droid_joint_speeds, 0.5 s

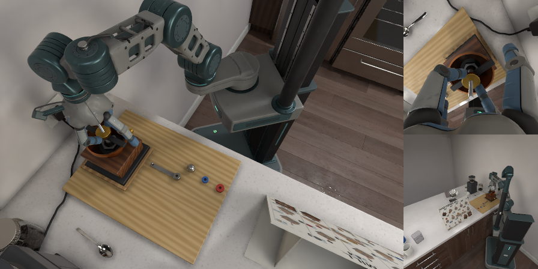R joints -8 -35 25 65 72 90 95, 549 232 1090, 0 1 -100, -56 -83 0, 32, tips 0 -25 157, 97 0 156, 0 26 157, -97 0 156. Torso joints 581. Base. Camera 377 648 1699, -13 -49 -87, -97 24 1

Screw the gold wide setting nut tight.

[0.30, -0.36, -0.02, 0.03, -0.53, -0.01, -1.01, 0.69, 0.000, -0.032, 0.007, 0.037, 0.000, -0.022, 0.000, 0.035, 0.009, -0.030, 0.000, -0.016, 0.000, 0.000, 0.000, 0.000]
